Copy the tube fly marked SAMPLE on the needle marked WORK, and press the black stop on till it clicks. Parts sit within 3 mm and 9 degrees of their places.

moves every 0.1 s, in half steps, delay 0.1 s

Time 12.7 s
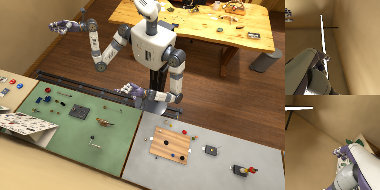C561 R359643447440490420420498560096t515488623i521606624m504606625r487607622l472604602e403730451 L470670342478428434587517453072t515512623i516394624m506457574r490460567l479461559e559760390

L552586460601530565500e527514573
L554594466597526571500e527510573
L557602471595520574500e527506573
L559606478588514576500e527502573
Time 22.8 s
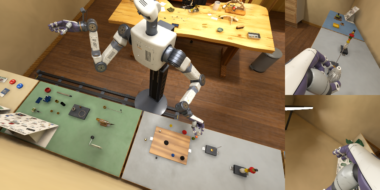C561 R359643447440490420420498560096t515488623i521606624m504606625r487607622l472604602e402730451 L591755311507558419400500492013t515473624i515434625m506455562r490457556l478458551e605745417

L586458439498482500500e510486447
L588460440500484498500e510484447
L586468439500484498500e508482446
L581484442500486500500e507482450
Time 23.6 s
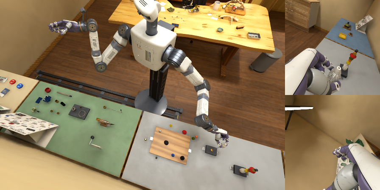C561 R359643447440490420420498560096t515488623i521606624m504606625r487607622l472604602e402730451 L623747290522558422404500472013t515473624i515434625m506455562r490457556l478458551e608739399

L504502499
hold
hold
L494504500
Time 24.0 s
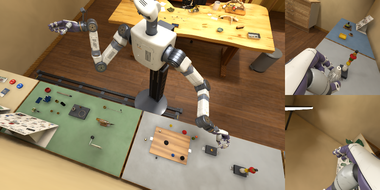C561 R359643447440490420420498560096t515488623i521606624m504606625r487607622l472604602e403730451 L624747289523558421404500472013t515473624i515434625m506455562r490457556l478458551e608739398

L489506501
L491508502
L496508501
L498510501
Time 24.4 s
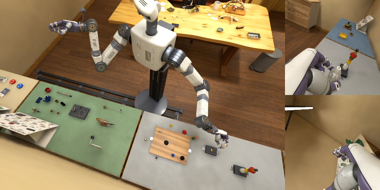C561 R359643447440490420420498560096t515488623i521606624m504606625r487607622l472604602e403730451 L623749290523558421404500472013t515473624i515434625m506455562r490457556l478458551e608739398

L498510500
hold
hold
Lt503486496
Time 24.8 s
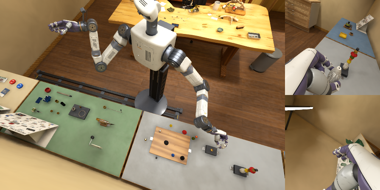C561 R359643447440490420420498560096t515488623i521606624m504606625r487607622l472604602e403730451 L622750290523558421404500472013t515472624i515434625m506455562r490457556l478458551e607740398

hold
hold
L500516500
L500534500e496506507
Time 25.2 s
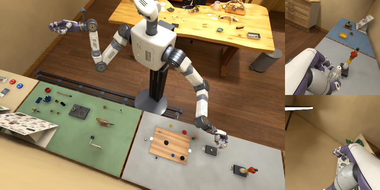C561 R359643447440490420420498560096t515488623i521606624m504606625r487607622l472604602e403730451 L622750290523558421404500472012t516472624i515434625m506455562r490457556l478458551e607740398

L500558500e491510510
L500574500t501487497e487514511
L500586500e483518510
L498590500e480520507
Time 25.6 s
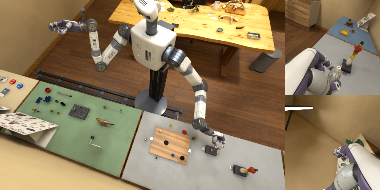C561 R359643447440489420420498560096t515488623i521606624m504606625r487607622l472604602e403730451 L622762290523558422404500472012t516472624i515434625m506455562r490457556l478458551e605742400

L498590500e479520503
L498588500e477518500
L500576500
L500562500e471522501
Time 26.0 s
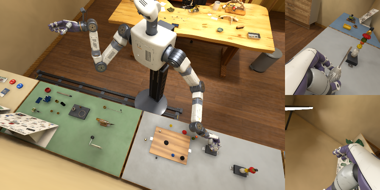C561 R359643447440490420420498560096t515488623i521606624m504606625r487607622l472604602e403730451 L622780290523558421404500472012t516472624i515434625m506455562r490457556l478458551e601746401

L500544500e470524503
L500528500t500490497i501511497e475518502
L498514500t500497499i500504499
Lt500501500i500499500
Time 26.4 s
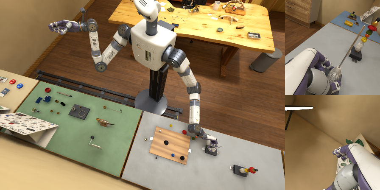C561 R359643447440490420420498560096t515488623i521606624m504606625r487607622l472604602e402730451 L622788290523558421404500472013t516472624i515434625m506455562r490457556l478458551e596750401

Lt501503500i501497500
L500500500t501505500i501495500
Lt500509500i500492500m500501505r500502504l500502504
Lt499506500i499494500m500501506r500501503l500501503
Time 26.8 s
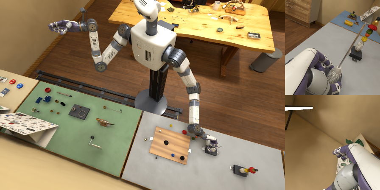C561 R359643447440490420420498560096t515488623i521606624m504606625r487607622l472604602e403730451 L622789290523558421404500472019t516476624i516429626m506455563r490457556l478458551e595750401

Li499497500m500499507r500502507l501502506
Lm500500506r500500504l500500503
Lm500500505r500500504l500500503
Lm500501504r500500502l500500502
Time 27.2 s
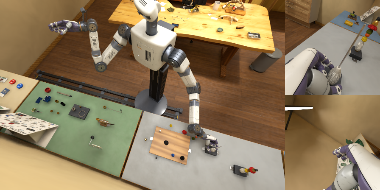C561 R359643447440490420420498560096t515488623i521606624m504606625r487607622l472604602e403730451 L622789290523558421404500472026t515481624i515425626m506456571r490459562l478460556e595750401

Lr500500502
hold
Lr500500501l501500501
L498498510r500501501
L491496527
L479492550r500501501l500501501
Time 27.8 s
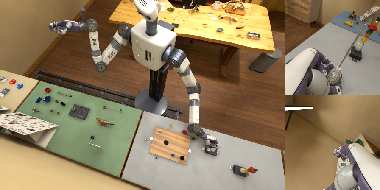C561 R359643447440490420420498560096t515488623i521606624m504606625r487607622l472604602e403730451 L622789290523558421404500472026t515481624i515425626m506457574r490459565l479460559e595750401

L463488573500502500500
L443486584502506500500t500498500i500503500e506504580
L425488584504510499500t500493499i501508499m500500499r500500499l501500499e505502578
L412490577506512500500t500498500i500503500m500500501r501500500l501500500e497502567
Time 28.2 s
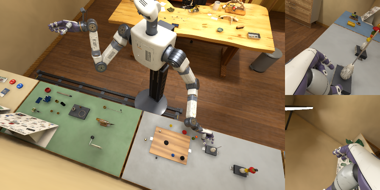C561 R359643447440490420420498560096t515488623i521606624m504606625r487607622l472604602e403730451 L615787303521558422404500474025t515481624i515425626m506457574r490460566l478461560e596751414

L403494570506514501500t500493499i501507499m500500499r500500499l500500499e486506561
L401494565504514501500t500500501i500501500m500500501r500500501l500500501e482506553
L401494565504514499500t500494499i500507498m500500499r500500499l500500499e479506548
L400494567506512500500t499502501i499497501m500500501r500500501l500500501e478506544
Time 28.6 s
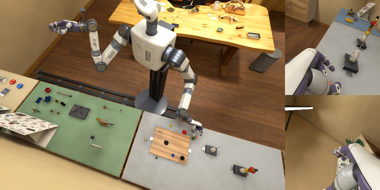C561 R359643447440490421420498560096t515488623i521606624m504606625r487607622l472604602e402730451 L596785318514561422402500482016t515475624i516432625m506457573r490460565l479461559e594752427

L401494565506512501500e477506542
L401494565506512501500t500503501i500496501e475506539
L399494565506514501500i500499500e487500526
L401494565506514501500e499498510
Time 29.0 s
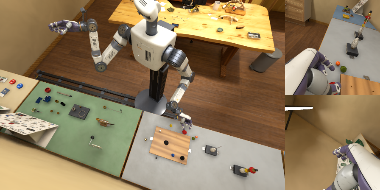C561 R359643447440490421420498560096t515488623i521606624m504606625r487607622l472604602e402730451 L576783331508565424400501491018t515476625i515429626m506457574r490460566l478461560e589753435

L401494565504514499500e491502510
L406502560506514500500e477508517
L415516550506514501500e471510517
L439528530506512501500e479508509
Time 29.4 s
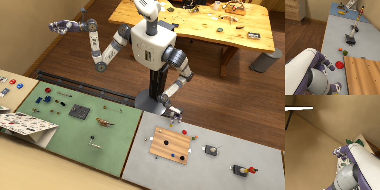C561 R359643447440490421420498560096t515488623i521606624m504606625r487607622l472604602e402730451 L556783344501567426400501500019t515477625i515429626m506457574r490460566l478461560e586754438

L474534506504508501500e494502499
L498530491
hold
hold
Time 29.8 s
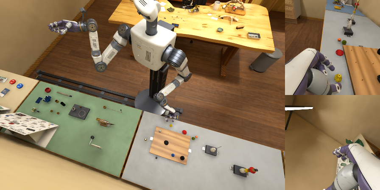C561 R358643447440490420420498560096t515488623i521606624m504606625r487607622l472604602e403730451 L548788347496569428400500506019t515477625i515429626m506457574r490460566l478461560e584755439

hold
hold
L507510489
L512522476500502500500
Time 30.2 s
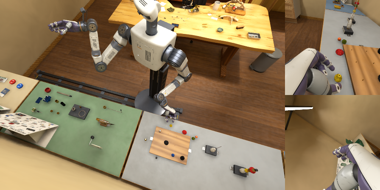C561 R358643447440490420420498560096t515488623i521606624m504606625r487607622l472604602e403730451 L548789347496569428400500506019t515477625i515429626m506457574r490460566l478461560e584755439

L514534471
L511538472
L506534483
L501524494
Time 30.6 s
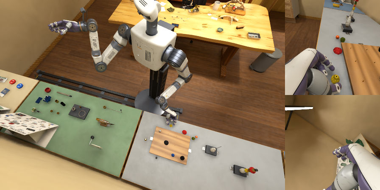C561 R359643447440490420420498560096t515488623i521606624m504606625r487607622l472604602e403730451 L551795342495569428400500507019t515477625i515429626m506457574r490460566l478461560e584755436

L500512500
hold
hold
Lt500494500i500505500
hold
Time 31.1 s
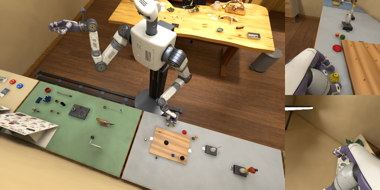C561 R359643447440490420420498560096t515488623i521606624m504606625r487607622l472604602e403730451 L551798341495569428400500507019t515477625i515429626m506457574r490460566l478461560e584756436

Lt500494500i500506500
Lt500495500i500506500
Lt500495500i500506500
Lt500498499i500503499
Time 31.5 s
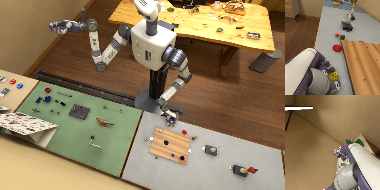C561 R359643447440490420420498560096t515488623i521606624m504606625r487607622l472604602e403730451 L551798341495569428400500507010t515471625i515435626m506457574r490460566l478461560e584756436

L500502500t500493498i501507498m500500498r500500498l501500498
Lt501489496i502511496m500500497r500500497e503500495
Lt501488496l501499497
Lt501487496i502512496m500500497r500500497l501500497
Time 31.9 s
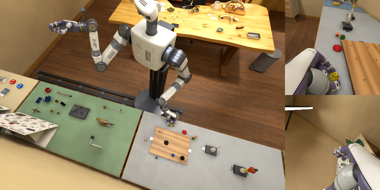C561 R359643447440490420420498560096t515488623i521606624m504606625r487607622l472604602e403730451 L551798341495569428400500507008t515470625i515436626m507457573r490460565l479461559e584756436

Lm500500497r500500497l501500497
Lm500500497r500500497l500500498
Lt500488497m500500497r500500497l500500498
L500498500
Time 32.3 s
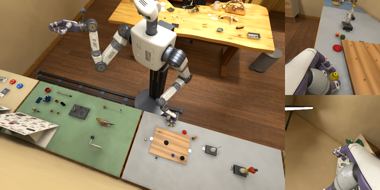C561 R359643447440490420420498560096t515488623i521606624m504606625r487607622l472604602e403730451 L551798341495569428400500507008t516470624i516437625m507456569r490460561l479461555e584756435

L500484500m500500497r500499497l500499498
L503466497
L515442489500498500500t502487497m500500497l500499498e512496493
L530426479500496500500i501511497m500500497r499499498e519494484
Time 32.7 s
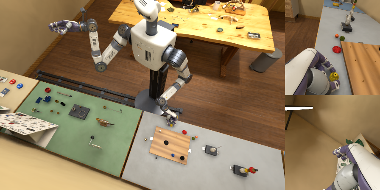C561 R359643447440490420420498560096t515488623i521606624m504606625r487607622l472604602e403730451 L551795341495570428400500507008t514470624i516437625m507456566r490459558l479460553e585755435

L551424462500494500500e525492475
L567434449500492500500m500499498l500499499e527492468
L577442443498490500500r500498499e530490464
L579446442498490500500e528488462
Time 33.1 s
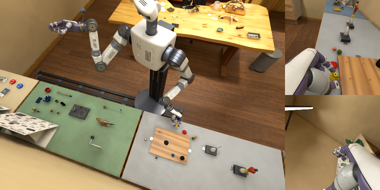C561 R359643447440489420420498560096t515488623i521606624m504606625r487607622l472604602e402730451 L560781334498570428400500503008t515469625i515437625m507456563r490459556l478459552e589754431

L581446442500490498500e529486460
L581448442500492498500e527488459
L581446442500492500500e526486457
L579446442500490500500e524486455
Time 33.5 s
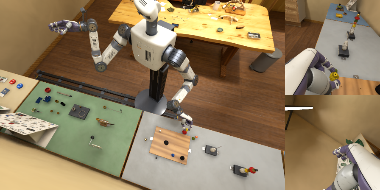C561 R359643447440489420420498560096t515488623i521606624m504606625r487607622l472604602e403730451 L577770323503570428400500496008t515469625i515436625m507455562r490457556l478459551e595751423

L581446442500490500500e523484452
L579448442500490500500e523482452
L579448442498492500500e521480450
L579448442499492498500e522478448
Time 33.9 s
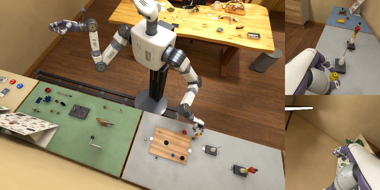C561 R359643447440490420420498560096t515488623i521606624m504606625r487607622l472604602e403730451 L593759311507570429400500490008t515469625i515436625m507455562r490457556l478459551e600748414

L581448442500490498500e520478447
L581452442500490500500e516476446
L581470442500492500500e514476452
L574488447500494500500e510480461
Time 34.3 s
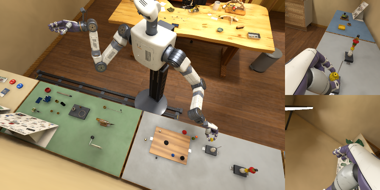C561 R359643447440490420420498560096t515488623i521606624m504606625r487607622l472604602e403730451 L610749299511570429401500484008t515469625i515436625m507455562r490457556l478459551e604744403

L556502459500494500500e507486473
L538510475
L518508488
L505504497
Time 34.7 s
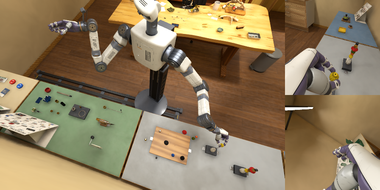C561 R359643447440490420420498560096t515488623i521606624m504606625r487607622l472604602e403730451 L622749291514570430402500481008t515469625i515436625m507455562r490457556l478459551e606740397

hold
hold
hold
L500506498
L499512498
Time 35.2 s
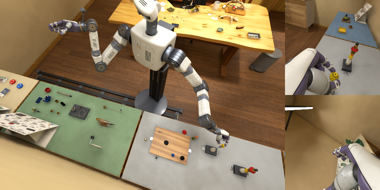C561 R359643447440490420420498560096t515488623i521606624m504606625r487607622l472604602e402730451 L622749290514570430402500480008t515469625i515436625m507455562r490457556l478459551e606740397

L499516498
L499514498
hold
hold
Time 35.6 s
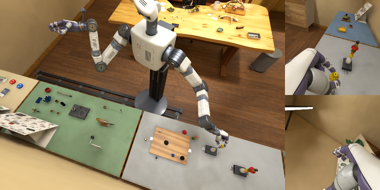C561 R359643447440490420420498560096t515488623i521606624m504606625r487607622l472604602e402730451 L622752290514570430402500481008t515469625i515436625m507455562r490457556l478459551e605741397

hold
L500514500
L500530500
L500550500e493510511
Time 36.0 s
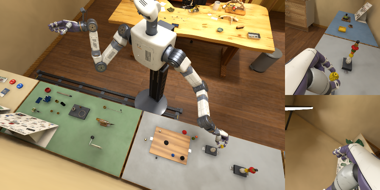C561 R359643447440490420420498560096t515488623i521606624m504606625r487607622l472604602e402730451 L622752290514570430402500480008t515469625i515436625m507455562r490457556l478459551e605741398

L500564500e493510513
L500576500e488514513
L500574498e485516511
L500566500e486514507
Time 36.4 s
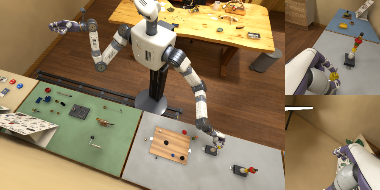C561 R359643447440490420420498560096t515488623i521606624m504606625r487607622l472604602e402730451 L622764290514570430402500480008t515469625i515436625m507455562r490457556l478459551e603744400

L500550500
L500534500
L500522500t501491498i502509498
L500512498t500497499i500503499
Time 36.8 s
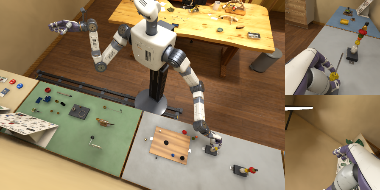C561 R359643447440490420420498560096t515488623i521606624m504606625r487607622l472604602e402730451 L622775290514569429402500480008t515469625i515436625m507455562r490457556l478459551e601746401

Lt500501500i500499500
Lt500503500i500497500
Lt500505500i500495500
Lt500508500i500493500m500501505r500502504l500500503
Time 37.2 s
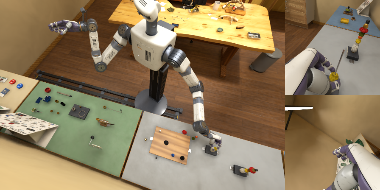C561 R359643447440490420420498560096t515488623i521606624m504606625r487607622l472604602e402730451 L622777290514570429402500480011t515471625i515434626m507455562r490457556l478459551e600747401

Lt500506500i500496500m500501506r500501504l500501503
Lt500503500m500500506r500502507l501502506
Lm499500506l500501503
Lm499500506r500500504l500500503
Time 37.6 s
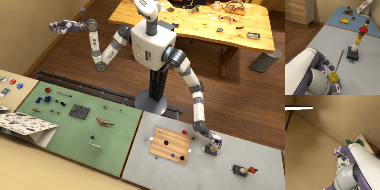C561 R359643447440490420420498560096t515488623i521606624m504606625r487607622l472604602e402730451 L622777290514570430402500480020t515478625i515429626m507456568r490459560l478460555e600747401

Lm500501504r500500502l500500502
Lm500500502r500500502
Lm500500501
Lr500500502l501500501
L498500510
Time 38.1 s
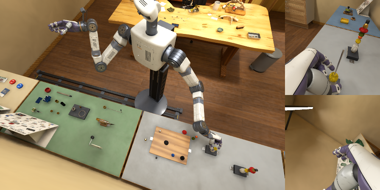C561 R359643447440490420420498560096t515488623i521606624m504606625r487607622l472604602e402730451 L622777290514570430402500480020t515478625i515429626m506457574r490459565l478460558e600747401

L495496528500502500500
L487496552500506500500l500501501
L474494578500510500500e516500583
L462502593500518500500t500496499i500504499r500500499e519492604
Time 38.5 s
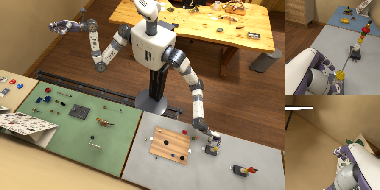C561 R359643447440490420420498560096t515488623i521606624m504606625r487607622l472604602e402730451 L620776297512570429401500483020t515478625i515429626m506457574r490459566l479461559e601747406

L451508593500530500500t501491498i501508498m500500498r500500498l500500498e522482615
L442518590500538500500t500497500i500503500m500499500r500501500l500500499e521472619
L434524588500542500500t500495499i500504499m500500499r500500499e518464614
L438534573500540500500t500504501i499496501m500500502r500500501l500500501e513462592
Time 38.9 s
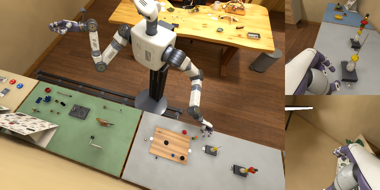C561 R359643447440490420420498560096t515488623i521606624m504606625r487607622l472604602e402730451 L609778315498570428400500504012t515472624i516433625m506457573r490460565l478461559e605744428

L452544550500540502500i499498501e512466565
L469548523500534502500e512476534
L490546499500524500500t500501500e511490507
L501532490500512500500e506496491
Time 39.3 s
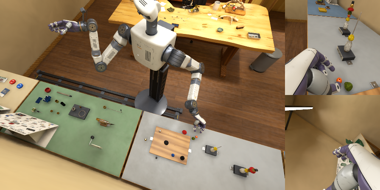C561 R358643447440489420420498560096t515488623i521606624m504606625r487607622l472604602e403730451 L600786324480570431404500528016t515475624i515431626m506457574r490460566l478461559e607738442

L504516491
L500504498500502500500
hold
hold
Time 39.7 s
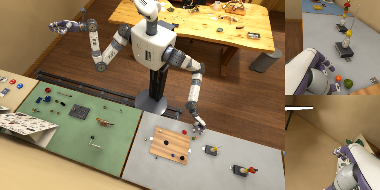C561 R359643447440490420420498560096t515488623i521606624m504606625r487607622l472604602e403730451 L600790323477569432405500532016t515475624i515431626m506457574r490460566l478461559e608737441

L502504492502502499500
L506512483504506499500
L506520475507512498500
L507524473507514498500
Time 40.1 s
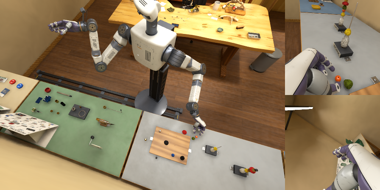C561 R358643447440490420420498560096t515488623i521606624m504606625r487607622l472604602e403730451 L601791321476571434406500535016t515475624i515431626m506457574r490460566l478461559e609737439

L504528476
L501528482502504499500
L497524489
L497516497e498506493
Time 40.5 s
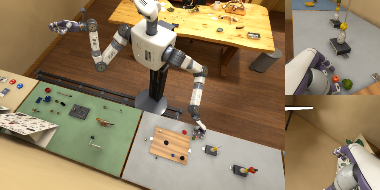C561 R359643447440490420420498560096t515488623i521606624m504606625r487607622l472604602e403730451 L601797316473573437408500540016t515475624i515431626m506457574r490460566l478461559e611737433

L500510502
L502504500
hold
Lt499496500i500507499
hold
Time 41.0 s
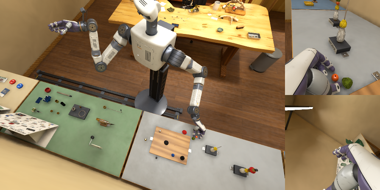C561 R358643447440490420420498560096t515488623i521606624m504606625r487607622l472604602e403730451 L601798316473573437408501540016t516475624i515431626m506457574r490460566l478461559e610738432

Lt499496500
Lt499496500i500505500
Lt499496500
Lt499495500i501504500
